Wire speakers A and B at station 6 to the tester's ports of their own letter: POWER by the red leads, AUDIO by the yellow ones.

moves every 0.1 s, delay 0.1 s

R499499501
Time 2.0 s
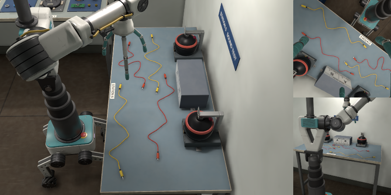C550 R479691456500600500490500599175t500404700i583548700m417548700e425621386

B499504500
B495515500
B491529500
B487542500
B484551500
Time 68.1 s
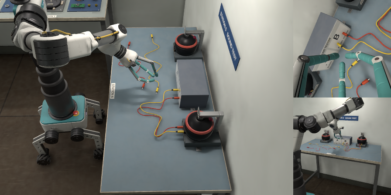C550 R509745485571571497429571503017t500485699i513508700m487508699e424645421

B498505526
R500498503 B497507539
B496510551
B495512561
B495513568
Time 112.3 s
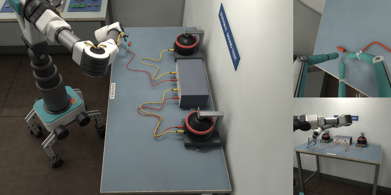C550 R471771579528571565472571435020t500484699i514508700m485508699e451687449

R512521517500502500500
R506518511
R502513506
R500507503
hold
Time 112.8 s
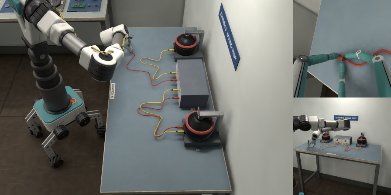C550 R474777583529571564471571436018t500484699i514506699m486506699e455695453

Rm499503501
R499502501i501504501
Ri501505501
Rm499505502
Rt500499500i482493494m518493495
Ri481493494
Ri486494495m514495495
Ri488500497m509501498
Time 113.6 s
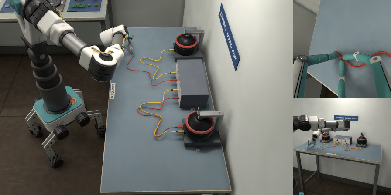C550 R475779584529571564470571436008t500483699i507501697m492501697e455696454

Ri489501497
hold
hold
hold
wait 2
R498494500
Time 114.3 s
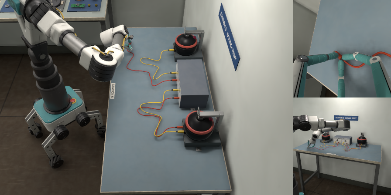C550 R474778584530571564470571436009t500483699i507502697m492502698e455696454

R498489500
R499481500
R499476500
R499480501
hold
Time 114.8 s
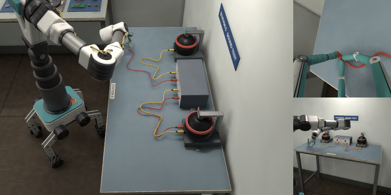C550 R475773583530571564470571436009t500483699i506503697m492503698e454693453

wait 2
R498499500
hold
R499497500500502499500
R500492500499506498500
R503484499498511496500
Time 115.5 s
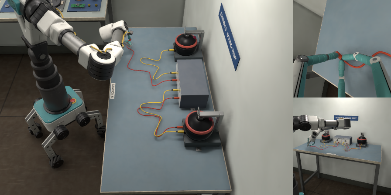C550 R475771583530571564470571436009t500483699i506503697m492503698e454692452

R508476498497516494500
R516472495496520492500
R523470493495522491500
R528474491495523491500
R532479490494523491500
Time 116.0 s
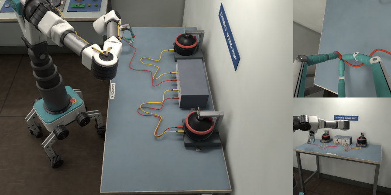C550 R481762581548570552462571440009t500483699i506503697m492503698e457697456

R535485490494523492500
R536491490493523492500
R538496490492523493500
R538501491492523493500
R539505492492523494500
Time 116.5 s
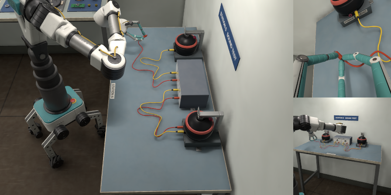C550 R497757575569567527452570448009t500483699i506503697m492503698e464709468

R539509493491523495500
R539512494491523495500e513518540
R538515495491523496500e515509542
R536515497491522496500e516502543
R533515499491522497500e516499544
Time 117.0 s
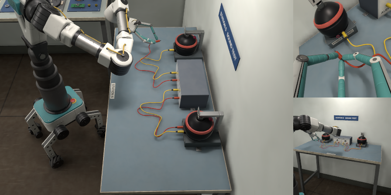C550 R515761570577564494441568457009t500483699i506503697m492503698e470718485

R527513500492518497500e513497539
R522511500493514498500e510494530
R516508499496509499500e507492518
R510506499e505491509
R505503499e503493502
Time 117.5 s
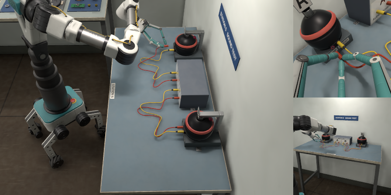C550 R526766567574559469433566466009t500483699i506503697m492503698e475717500

R502501500e501497500
Re500498499
hold
hold
hold
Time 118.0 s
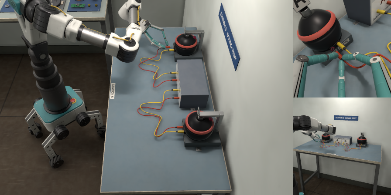C550 R528768567574559468433566466009t500483699i506503697m492503698e476715501

R503499500
R507500500e502494499
R508499499e503491500
R507499500e503490500
R505499500e503491500
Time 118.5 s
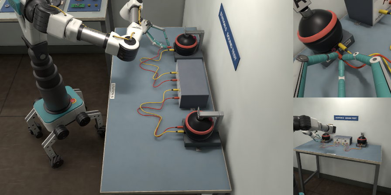C550 R531768567574559468433566466009t500483699i506503697m492503698e477713502

R504498500e502492500
R503498500e502492500
R504498500e502492500
hold
hold
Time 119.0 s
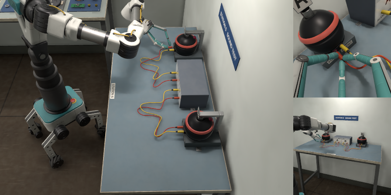C550 R532768567574559468433566466010t500483699i506505697m492505698e478710502

hold
hold
R504497500
R507495500e502493501
R509494501e503489502
R511494501e503489502
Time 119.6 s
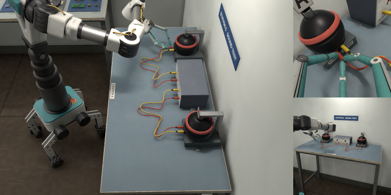C550 R533768567574559468432565466012t500483699i505507697m491507699e478709502

R512495501e502490501
R513496500i490493496m510493496e502491501
Ri491490496m510491496
hold
R507498499
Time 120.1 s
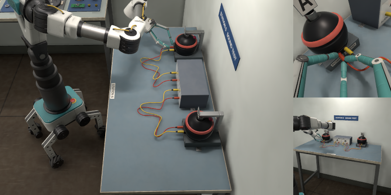C550 R535766568573560468432565466015t500483699i506510697m492510698e479705503

R507498499
Rm509491497
hold
R505499499
R500501498e500497499
R496502498e500497500
R493503498e501495500
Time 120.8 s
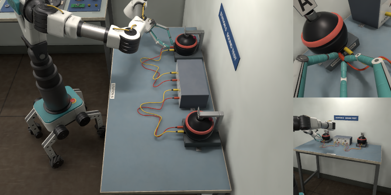C550 R535767568573560468432565466014t500483699i506508697m492509698e480704503

R492502498e501496501
Ri491496496m509497497
Ri491499497m508500498
Rm508501498
R497499500
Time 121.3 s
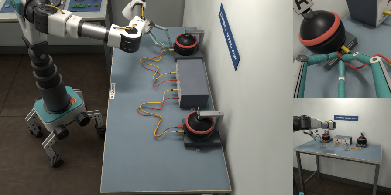C550 R533768567574559468433566467009t500483699i506503697m491503698e480702503

Ri489499497m509501498
Ri511507503m493506501
Rt500494500i518511503m486511501
R497499501t500488500i525516502m479515501e501496501
Rt500485500i518510500m483510500e501495501
R498498500i514509501m492504500
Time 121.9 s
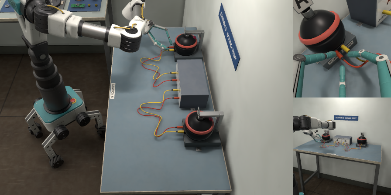C550 R533768568574559468433566466040t500474699i521512698m475515700e480702504

Ri512507501
Ri512507501m501499500
R497496499i513508502
R495493500e501493501
R492486502502500500500e502486500
R488479505506500500500i496498500e502479496
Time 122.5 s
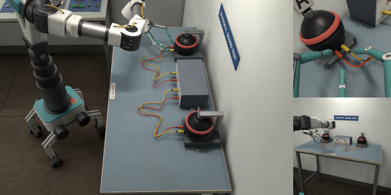C550 R532767567574559468433566466059t500467699i536520700m471517699e480700504

R481472505511501501500i493496499
R475466502514501501500i493496499
R467460500516501502500
R462456497517501502500i498499500
R458453495518501502500
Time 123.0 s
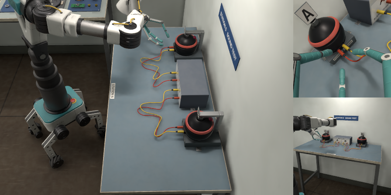C550 R525757569573564477432569477055t500467699i530517699m471517699e480693499

R455453492517501502500
R455454490517501502500
R457458490515500502500
R465467491512500501500e490487475
R475476493509500501500
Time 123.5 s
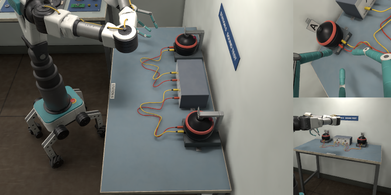C550 R505737567571570495430571496054t500467699i529517699m471517699e476686485

R485487497
hold
hold
R498498500
hold
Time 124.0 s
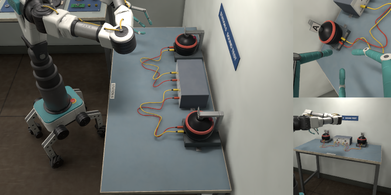C550 R501733566571571499429571501054t500467699i529517699m471517699e475685482

hold
hold
hold
hold
hold
